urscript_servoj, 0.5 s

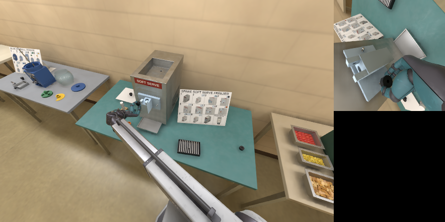R joints -65 79 285 -65 -73 -114, 580 643 267, 99 9 11, 14 -41 -90, 26, tips 15 23 122, 24 63 123, 6 64 123, -8 29 64, -17 31 56. Torso joints 704. Base. Head 21 48. Camera 26 202 961, 62 24 -75, 36 -93 0
servoj([-1.1356, 1.3820, 0.285, -1.1302, -1.2734, -1.9930])
rq_move(184)
set_thumb([0.015, 0.023, 0.122])
set_index([0.024, 0.063, 0.123])
set_middle([0.006, 0.064, 0.123])
set_ring([-0.008, 0.029, 0.064])
set_little([-0.017, 0.031, 0.056])
set_torso([0.704])
set_base([0.000, 0.000, 0.0000])
set_head([0.3700, 0.8456])

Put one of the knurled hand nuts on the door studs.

servoj([-1.1162, 1.3851, 0.291, -1.1195, -1.2484, -2.0101])
rq_move(226)
set_thumb([0.016, 0.039, 0.118])
set_index([0.023, 0.056, 0.121])
set_middle([0.006, 0.053, 0.119])
set_ring([-0.009, 0.029, 0.063])
set_little([-0.017, 0.031, 0.057])
set_base([0.000, 0.000, 0.0001])
